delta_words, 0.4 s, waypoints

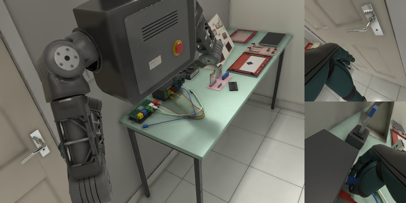R 45 897 1407, -8 99 8, 57 -2 82, 15, tips 12 32 124, 23 61 125, 6 63 125, -10 43 56. L -413 713 734, 1 100 0, 97 -1 23, 96, tips 15 12 123, 21 -106 124, 4 -106 125, -13 -107 122. Base. Camera 949, -8 58 81, 99 14 0

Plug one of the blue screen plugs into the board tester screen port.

R right 10 near 7 tipaway 0 close 14t503512497i500495499m500495498r500500500 L left 1 away 1 cw 1
